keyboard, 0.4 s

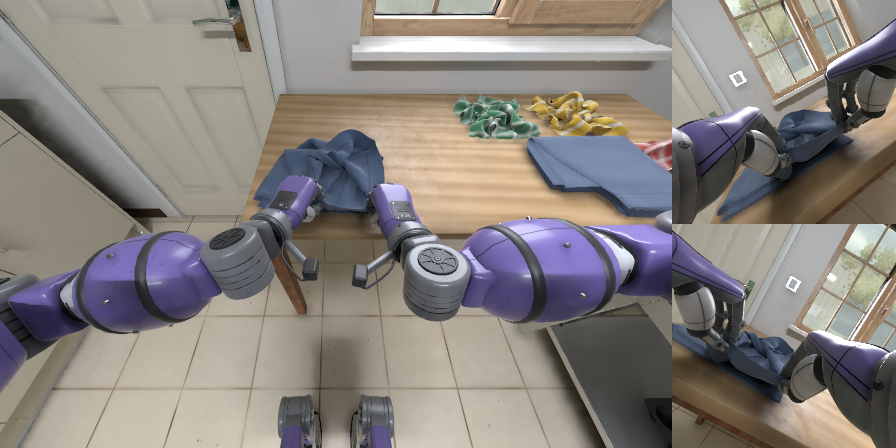R 72 359 290, -14 83 54, -1 -55 84, 0, tips 12 45 122, 17 55 125, 3 55 125, -13 49 121. L -37 356 301, 25 83 49, -17 54 -83, 0, tips 16 -47 122, 19 -59 126, 4 -55 124, -12 -51 122. Base. Head 0 54. Camera 1214, 0 81 58, 100 0 0

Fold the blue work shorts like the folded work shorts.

R> f20 s8 i2 L> a1 f22 s8 i2 l1
